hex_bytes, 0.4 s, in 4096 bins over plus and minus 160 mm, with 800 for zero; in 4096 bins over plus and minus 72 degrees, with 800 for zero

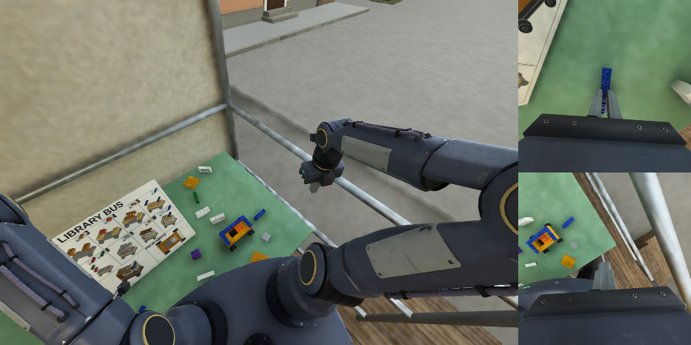R 177 500 329, 0 100 0, 97 0 24, 0. L -419 786 -14, 0 100 0, 96 0 -28, 9. Base. Camera 805, 0 78 62, 100 0 0

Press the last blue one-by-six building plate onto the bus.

8077FC801800800800FFF81A7FA7087FD7FD800FFF800800800
